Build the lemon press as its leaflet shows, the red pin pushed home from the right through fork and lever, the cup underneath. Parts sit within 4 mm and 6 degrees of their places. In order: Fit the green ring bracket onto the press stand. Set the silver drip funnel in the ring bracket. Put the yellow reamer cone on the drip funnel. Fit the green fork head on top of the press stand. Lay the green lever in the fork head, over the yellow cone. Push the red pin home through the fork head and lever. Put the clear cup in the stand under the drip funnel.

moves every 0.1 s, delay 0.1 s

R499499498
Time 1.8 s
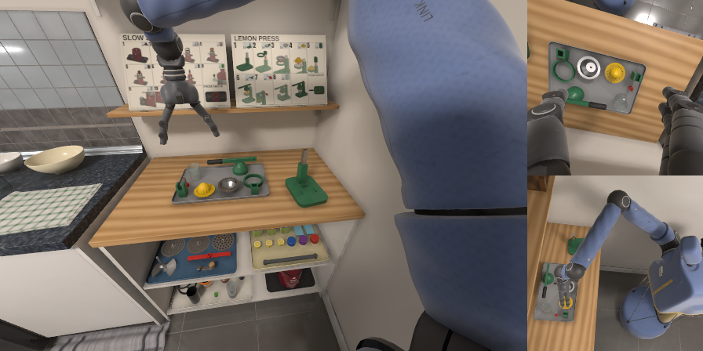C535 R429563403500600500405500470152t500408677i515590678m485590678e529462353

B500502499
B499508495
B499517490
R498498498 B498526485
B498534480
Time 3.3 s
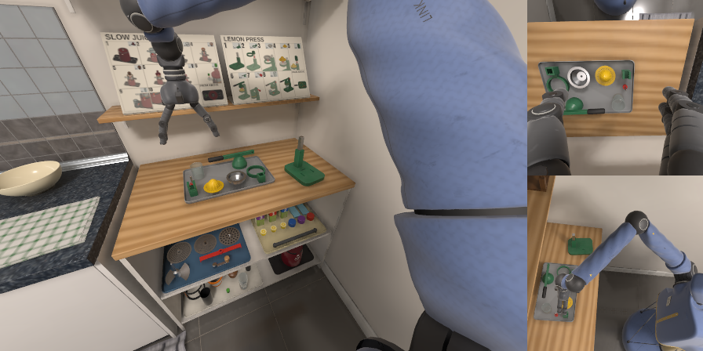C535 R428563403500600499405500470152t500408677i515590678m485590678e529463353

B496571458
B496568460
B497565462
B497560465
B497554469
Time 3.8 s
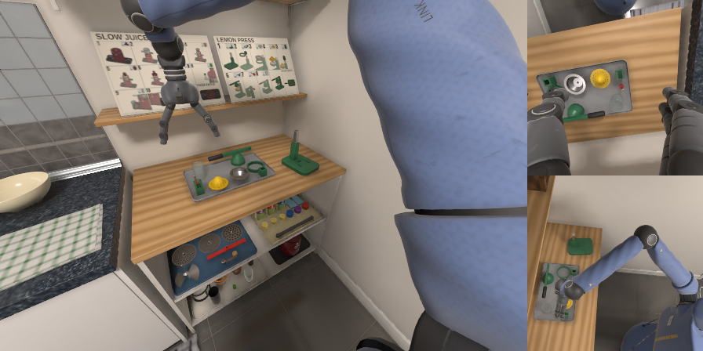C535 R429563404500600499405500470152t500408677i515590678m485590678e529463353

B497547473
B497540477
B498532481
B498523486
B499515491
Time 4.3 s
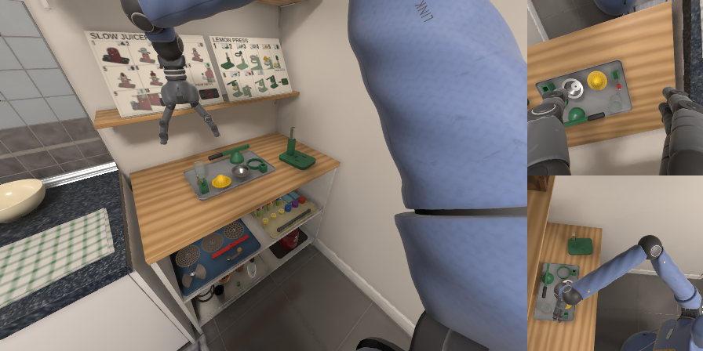C535 R429563404500600500405500470152t500408677i515590678m485590678e530462353

hold
hold
hold
hold
hold
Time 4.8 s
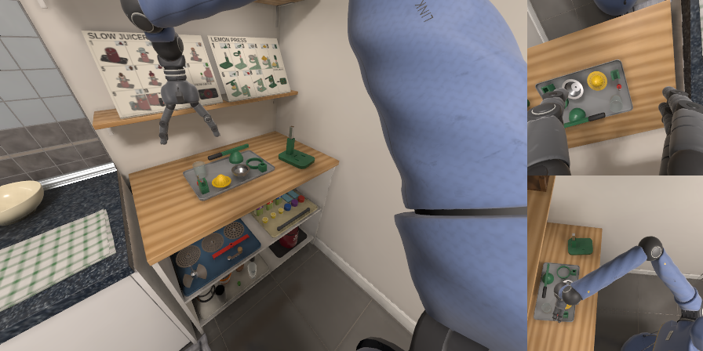C535 R429563403500600499405500470152t500408677i515590678m485590678e529462353

hold
hold
hold
R506503503500493500500t500504500i500496500m500496500
R512508507500484500500t500512500i500488500m500488500
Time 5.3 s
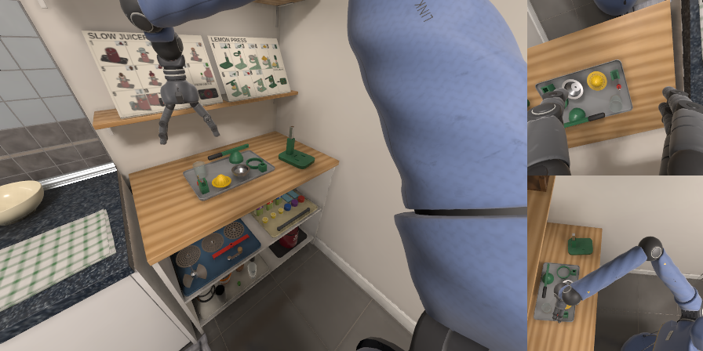C535 R429564404500600499406500466152t500409677i515589678m485589678e529462353

R519512511500476500500
R522514513500471500500t500510499i500490499m500490499
R523514514500468500500t500508499i500490499m500490499e512498500
R522514513501467500500t500507500i500489500m500489500e511499500
R521514512501468500500t500506500i500488500m500488500e514507508
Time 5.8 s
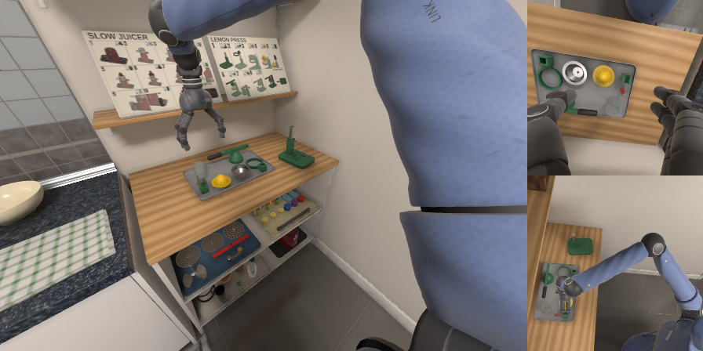C535 R440571411500600499435500424123t500426676i515571678m485571678e536461353

R521514512500468500500t500506500i500487500m500487500e517516516
R521513513500468500500t500507500i500488500m500488500e516516516
R520513513501467500500t500508500i500488500m500488500e515515514
R519512511501467500500t500508500i500488500m500488500e513513512
R519512511500468500500t500509500i500488500m500488500e511510509
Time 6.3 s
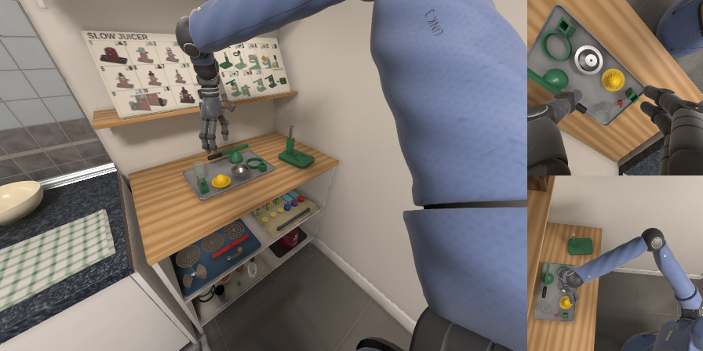C535 R451579418500600500489500401094t500436677i515553678m485553678e545468359

R519512511500468500500t500509500i500488500m500488500e512512510
R519512511501467500500t500510500i500495500m500495500e511511509
R519512511501467500500t500510500i500495500m500495500e512512509
R518511511501468499500t500511500i500496500m500496500e510512509
R518511511500468499500t500512500e512516512
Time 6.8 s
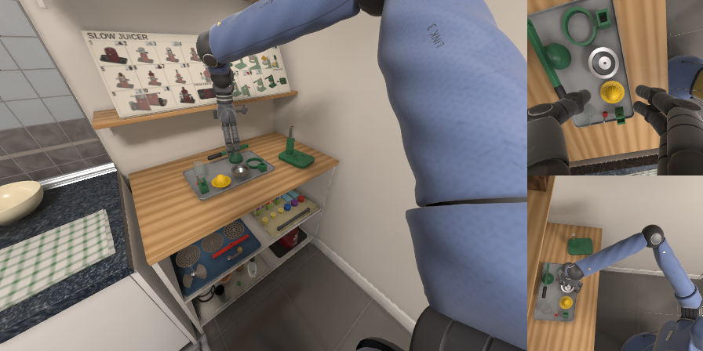C535 R461585425500600500546500411069t500450677i515542678m485542678e552472363

R518511511500467500500t500505499i500495499m500495499e513515511
R519512511500467500500t500502500i500499500m500499500e511512508
R519512510501468500500t500504500i500497500m500497500e512514509
R518512511501468500500t500512498i500492499m500492499e511513508
R519512512500467500500t500502500i500499500m500499500e511514508
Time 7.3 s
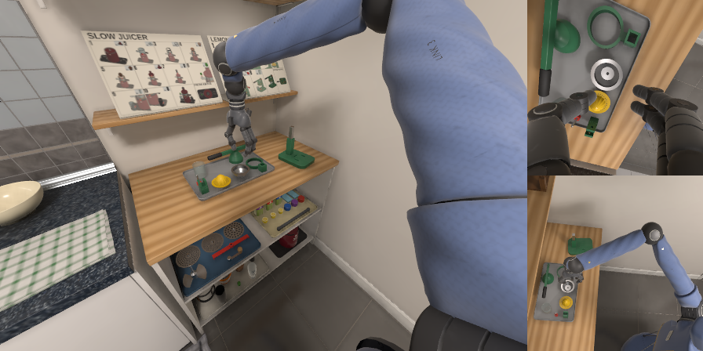C535 R471592431500600500588500452054t500460676i515537678m485537678e559478367

R520512512500467500500i500503500m500503500e511514508
R520513511501468500500m500505501e510513508
R521513512501468499500e512516509
R521512513501468500500e512516509
R521514513500467500500e513520510
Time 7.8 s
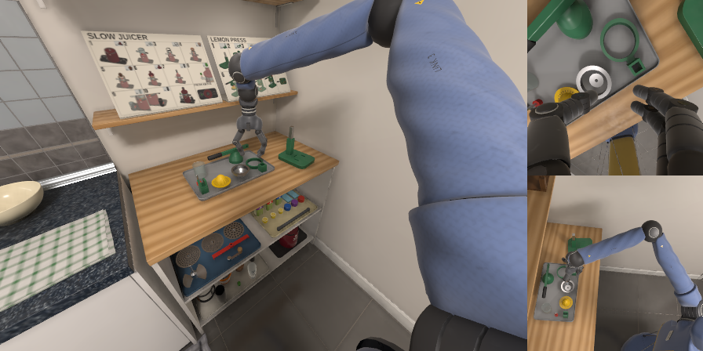C535 R482600438500600500600500509057t500459676i515539678m485539678e566485370

R523515513500467500500e511517508
R523515514500468500500e509512505
R522513514501471500500e511516507
R519511511501480499500e511518508
R515509508500490499500e506513506
